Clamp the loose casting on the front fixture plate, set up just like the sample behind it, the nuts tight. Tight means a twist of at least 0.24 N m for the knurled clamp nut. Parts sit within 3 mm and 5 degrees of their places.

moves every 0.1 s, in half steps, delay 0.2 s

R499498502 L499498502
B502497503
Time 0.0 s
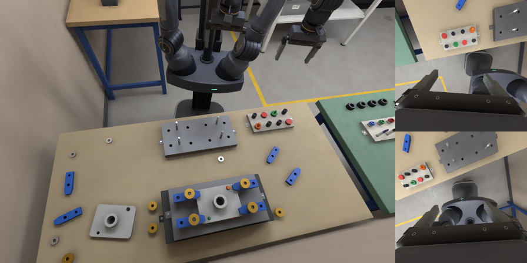C559 R528616415500600500400500509110e473574467 L601625412500600500400500509110e598579489

B507490511
R494500501 B514480521
B521471531
B527463539
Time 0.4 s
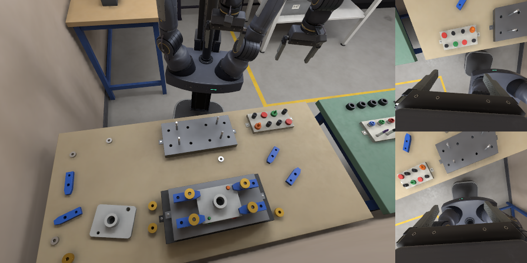C559 R528616414500600500400500507110e471574466 L600625413500600500400500506110e596579489

B532456547
B536451552
B538450554
B538450554
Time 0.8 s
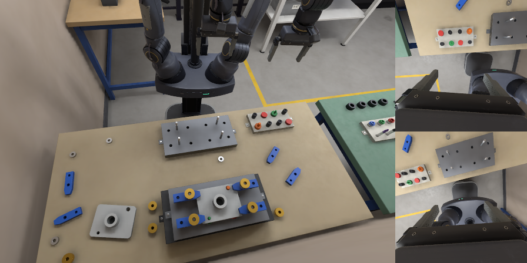C559 R519616403500600500400500494110e458574450 L591624412500600500400500494110e579579488

R503500503 B538449555
B535453550
B532457547
B525465537
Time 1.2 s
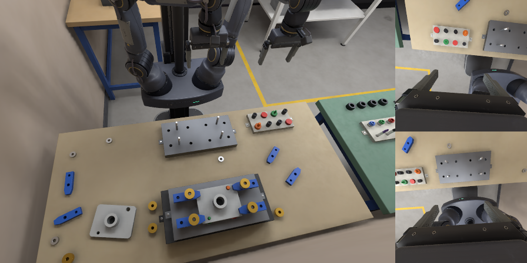C559 R512616390500600500402500480110e443574424 L582625408500600500402500480110e557579482

B520472529
B513482519
B506492510
hold
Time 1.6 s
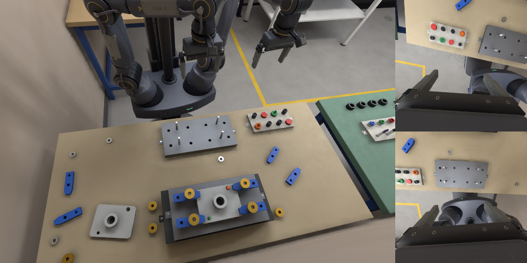C559 R507616379500600500405500468110e435574405 L574624405500600500405500468110e541579475

hold
L499500502
hold
hold
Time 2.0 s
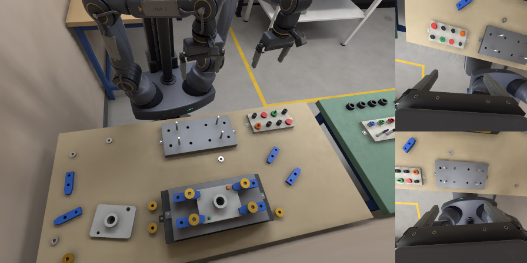C559 R507616378500600500406500466110e434574402 L574625406500600500406500466110e539579474

hold
L514502496500502500460
L530512489500506500460
L549538481500510500460
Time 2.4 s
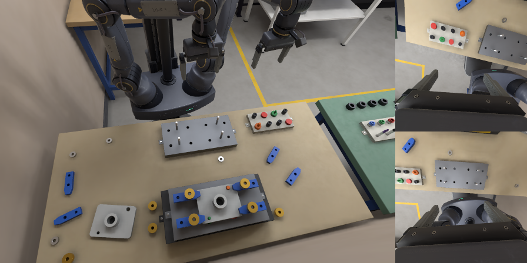C559 R507616378500600500406500467110e434574402 L574625405500600500406500467110e539579474

L560564477500512500500
L564578475498514499500
L564582475500516497460
L562582476500516497463
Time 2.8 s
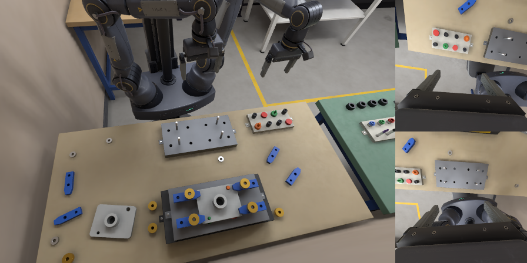C559 R507616378500600500406500467110e434574402 L586635400499600500403499474092e543578467

L562582476498514499500
L564582475498516499500
L564584475498516499500
L564584475498516499500
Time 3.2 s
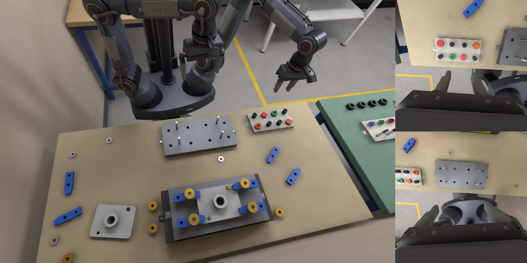C559 R507616378500600500406500467110e434574402 L598651395499600500401500484048e551579456

L564584475498516499500
L562582476498514499500
L557582477498514499500
L549578481498514499500
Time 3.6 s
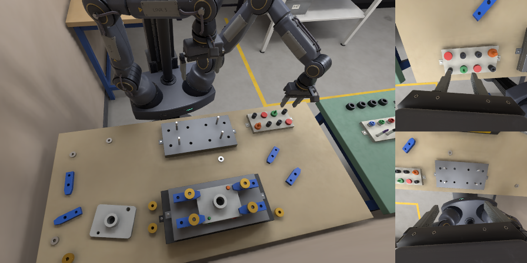C559 R507616378500600500406500467110e434574402 L613670390499600500400499496048e562584443

L538566485500512497500
L520548491
L508532496498502499500
L501514498
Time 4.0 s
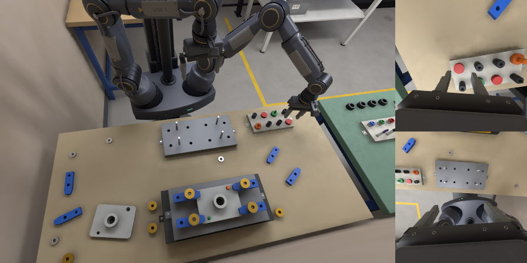C559 R507616378500600500406500467110e434574402 L624687386499600500400499506048e573592433

hold
hold
hold
hold
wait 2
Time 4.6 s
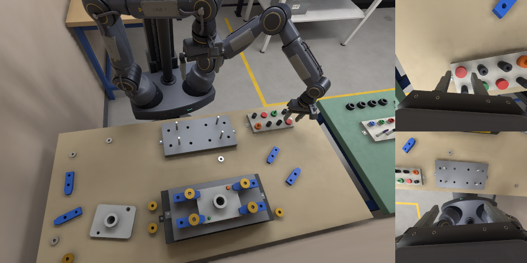C559 R507616378500600500406500467110e434574402 L626692385500600500400500507048e575594431

L496496502
hold
L496496502
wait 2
L499512502
L499526502
L497530503
